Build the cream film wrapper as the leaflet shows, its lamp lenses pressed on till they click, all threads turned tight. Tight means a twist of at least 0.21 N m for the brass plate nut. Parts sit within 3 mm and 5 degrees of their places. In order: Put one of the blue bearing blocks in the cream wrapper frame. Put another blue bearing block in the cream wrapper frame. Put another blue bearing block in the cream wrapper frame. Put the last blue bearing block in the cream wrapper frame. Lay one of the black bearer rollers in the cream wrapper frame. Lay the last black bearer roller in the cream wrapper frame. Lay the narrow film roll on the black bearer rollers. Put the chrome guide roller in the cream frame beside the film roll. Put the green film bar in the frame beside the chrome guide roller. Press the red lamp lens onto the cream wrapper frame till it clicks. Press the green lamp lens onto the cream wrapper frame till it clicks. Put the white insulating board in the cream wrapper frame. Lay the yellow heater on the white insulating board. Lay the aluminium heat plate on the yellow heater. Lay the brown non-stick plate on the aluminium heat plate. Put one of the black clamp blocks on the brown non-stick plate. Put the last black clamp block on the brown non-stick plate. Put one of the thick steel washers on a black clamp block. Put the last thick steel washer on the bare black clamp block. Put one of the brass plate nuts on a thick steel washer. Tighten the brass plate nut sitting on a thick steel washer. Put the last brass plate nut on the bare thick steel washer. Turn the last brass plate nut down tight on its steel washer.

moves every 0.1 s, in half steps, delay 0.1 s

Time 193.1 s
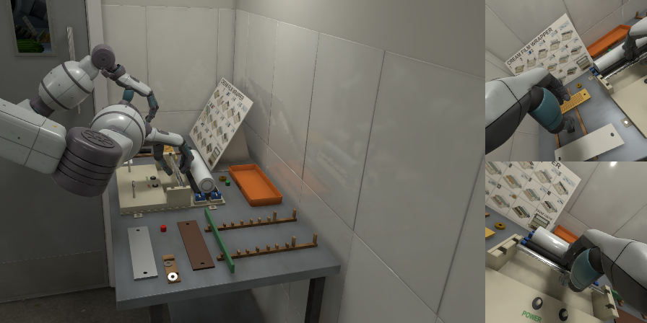C523 R451648582519598507594480529023t521537653i534580655m509580654e425590456 L410626643500600500405499470041t521472653i533411654m509411654e294633610

R523450444t500500501i500499500e522468446
R539470421498500503500t500501500e519474423
R544488408e513482410
R548498403498500503500e507486405
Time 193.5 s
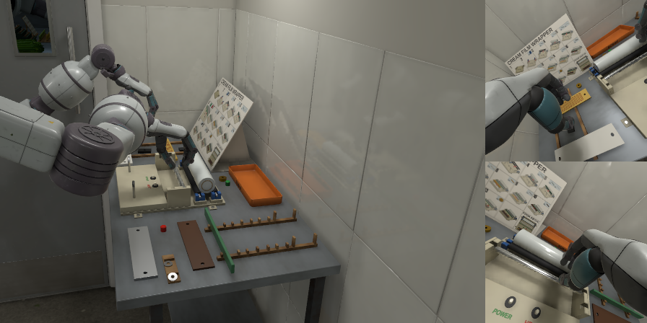C523 R457639569518598506594481529021t521537653i534579655m509579654e429584445 L410626643500600500404500470041t521472653i533411654m509411654e294632610

R546500404498500503500e504484405
R545498406500500504500e501482408
R545500403499502506500e495482409
R548498403e491480412
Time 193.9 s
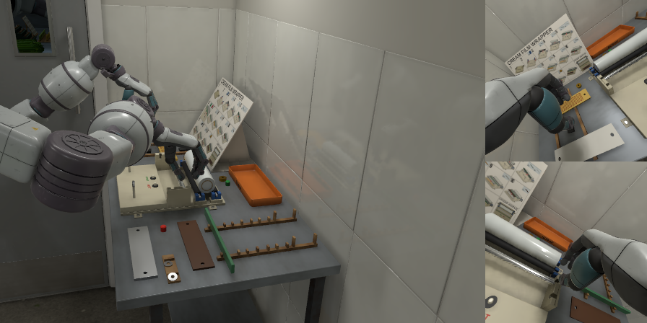C523 R466639548515599506594484529021t521538653i534579655m509579654e430581424 L410626643500600500405500470041t521472653i533411654m509411654e294633610

R547500404498500503500e489478412
R545502403e487478416
R547500404498500503500e483476418
R547500404498500503500e481476422
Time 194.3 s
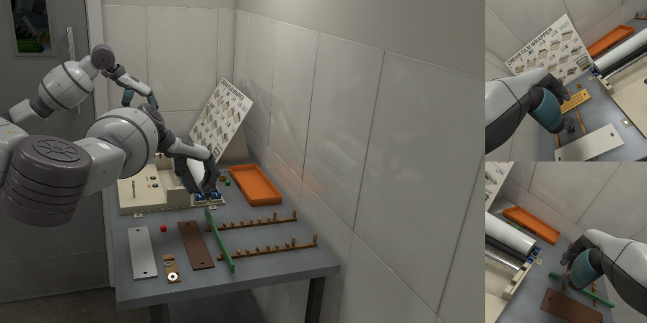C523 R476639527513599504595486529021t521538653i534579655m509579654e428576405 L410626642500600500404500470041t521472653i533411654m509411654e294633610

R547500404498500503500e479476425
R544508405498500503500e478480431
R541512413500500504500e477482440
R528526440
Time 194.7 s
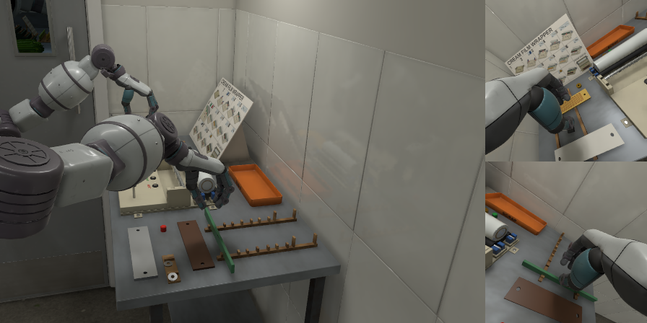C523 R486640506511599503595489529021t521538653i534579655m509579654e423571388 L410626642500600500404500470041t521472653i533411654m509411654e294633610

R513536473
R503530495
hold
hold
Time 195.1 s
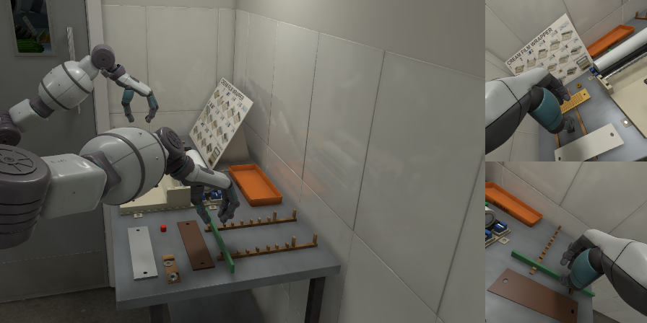C523 R489646500510599503595490529021t521538653i534579655m509579654e420572383 L410626643500600500405499470041t521472653i533411654m509411654e294632610

hold
R504526500
R508548502
R508552502497500501500
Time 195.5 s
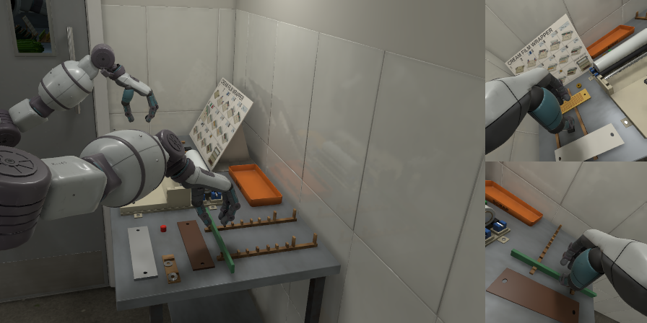C523 R489650500509600503595490529021t521538653i534579655m509579654e420573384 L410626642500600500405500470041t521472653i533411654m509411654e294632610

R509538501e502512513
R504534500e500510507
R500528500e499512506
R500518500e498508503
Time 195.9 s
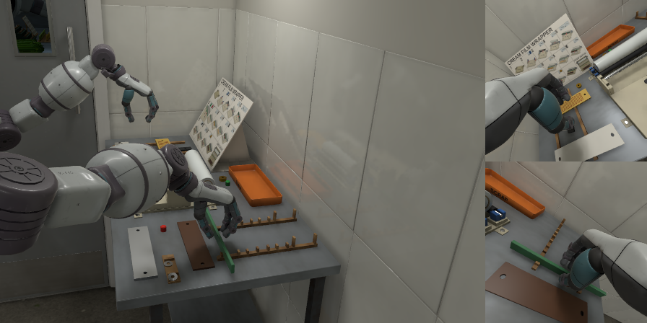C523 R491658501509600502595491529021t521538653i534579655m509579654e420577387 L410626643499600500405499470041t521472653i533411654m509411654e294632610

hold
hold
Rt500502500i500498500m500499500
Rt500505500i500494500m500496500
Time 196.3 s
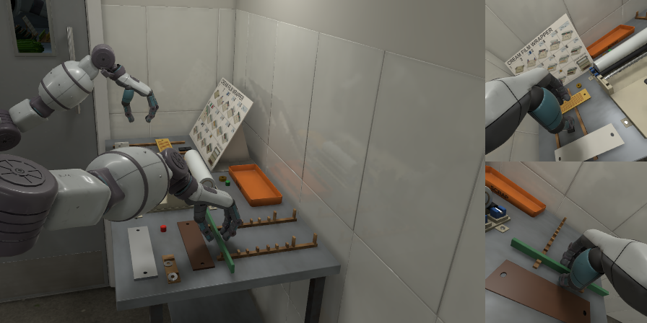C523 R491660501509600502595490529021t521538653i534579655m509579654e420578387 L410626643500600500405499470041t521472653i533411654m509411654e294632610

Rt500505500m500496500
Rt500505500i500494500m500495500
Rt500505500i500494500m500495500
Rt500504500i500494500m500495500
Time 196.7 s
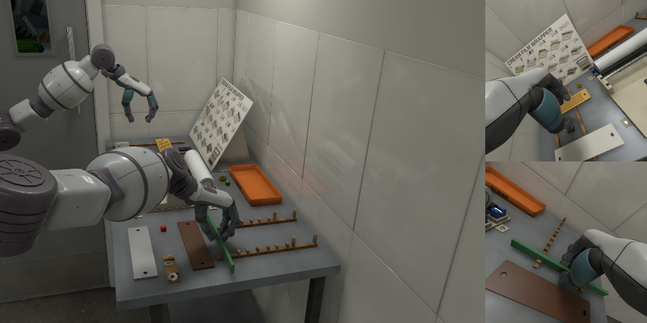C523 R491660501510600502595490529009t521543653i534572655m509574654e420578387 L410626642500600500405499470041t521472653i533411654m509411654e294632610

Rt500502500m500495500
Rt500499500i499499499m500495500
Rt500506498i499495498m500498499
Rt501516495i498491497m499495497
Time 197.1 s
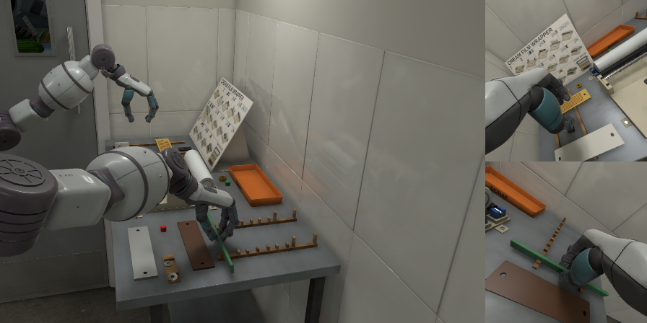C523 R491659501510600502595490529006t521544654i534570655m509570655e420578387 L410626643500600500405499470041t521472653i533411654m509411654e294632610

Rt502524492i498487496m499492495
Rt503524491i497487495m499491495
Rt503524491i497486495m499490495
hold
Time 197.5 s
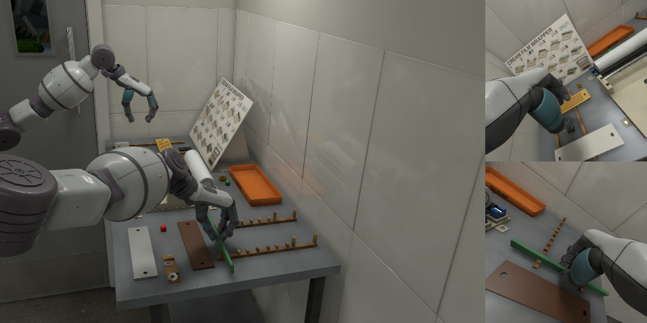C523 R491660501510600502595490529002t521547653i534569655m509570654e420578387 L410626642500600500405499470041t521472653i533411654m509411654e294632610

hold
R500468500
R497436501
R496410507e511460490
R487408518e514458499
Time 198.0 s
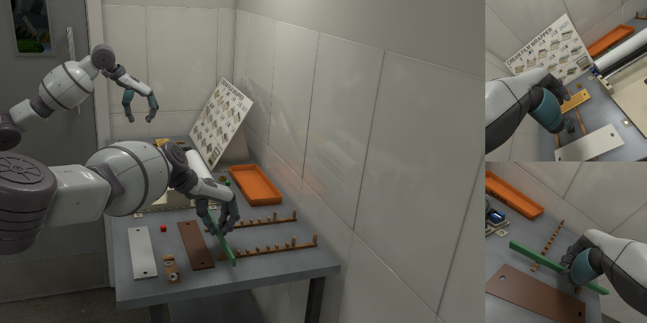C523 R491653501510599502595490529002t521546653i534568655m508570654e420575386 L410626643500600500405499470041t521472653i533411654m509411654e294632610

R474426545e520474521
R459454571501500503500e525492545
R450482586500500504500e525508563
R449490591498500503500e525512572
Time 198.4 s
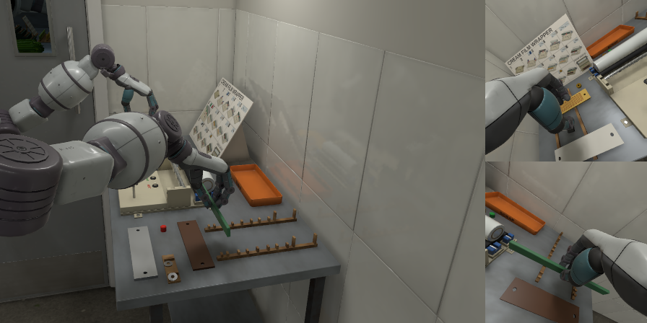C523 R485638510509600503595491529002t521546653i534568655m508570654e424570389 L410626642499600500405499470041t521472653i533411654m509411654e294633610

R448496590498500503500e524516579
R446502589498500503500e521518579
R448498590e517516582
R448498590499500502500e514514582
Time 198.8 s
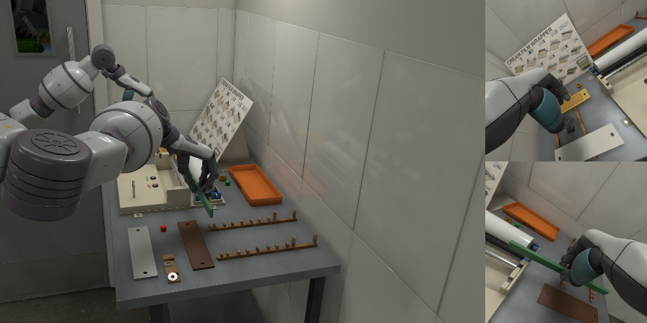C523 R474637529506600501595493529002t521546653i534568655m508570654e429574406 L410626642499600500405499470041t521472653i533411654m509411654e294633610

R448500590500500504500e512514586
R448500590e510514587
R448496590499500502500e506512589
R446498589499500502500e501510589
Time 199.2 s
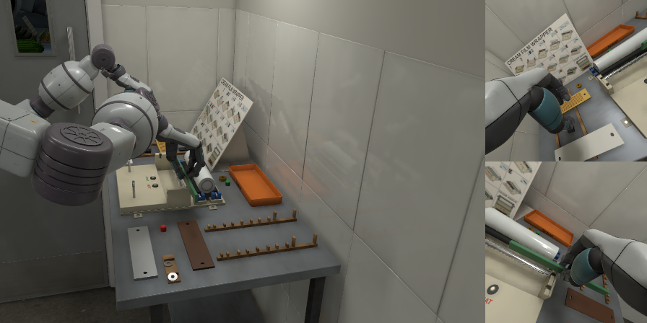C523 R462637549504600501596496529002t521546653i534568655m508570654e432577424 L410626643499600500405499470041t521472653i533411654m509411654e294632610

R446498589501498503500e499510590
R447500587501498503500e494510589
R448502585498500503500e492510590
R454502579e487508585
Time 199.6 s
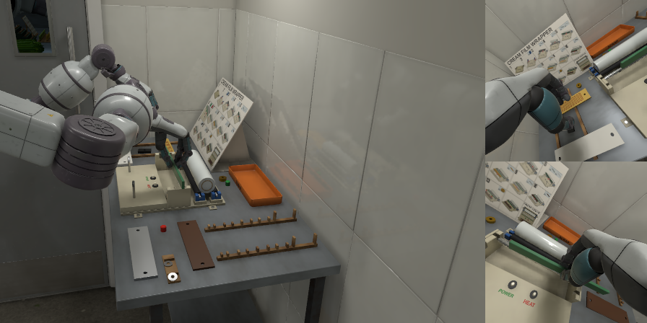C523 R451637568502600501595498530002t521546653i534568655m508570654e432579444 L410626642499600500405499470041t521472653i533411654m509411654e294633610

R469516554e487512555
R486524524e491514523
R495520504502500501500e495510504
hold
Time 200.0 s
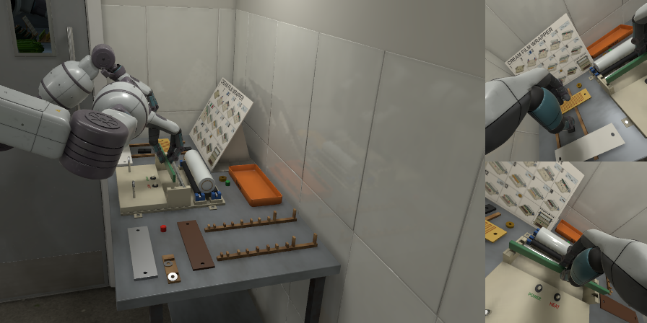C523 R444640580501600499596499529002t521546653i534568655m508570654e429581457 L410626643500600500405499470041t521472653i533411654m509411654e294632610

hold
hold
hold
hold
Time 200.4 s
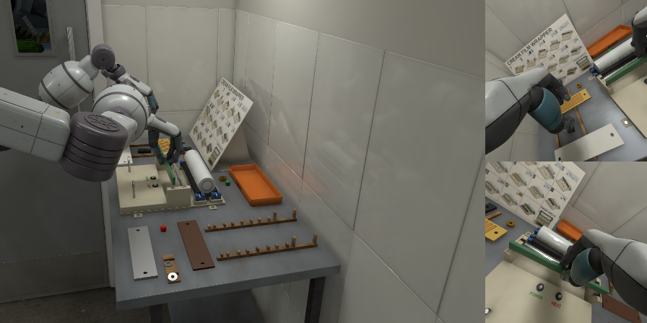C523 R443641580501600500596499529002t521546653i534568655m508570654e429582457 L410626642499600500405499470041t521472653i533411654m509411654e294632610

hold
R502498501
hold
hold
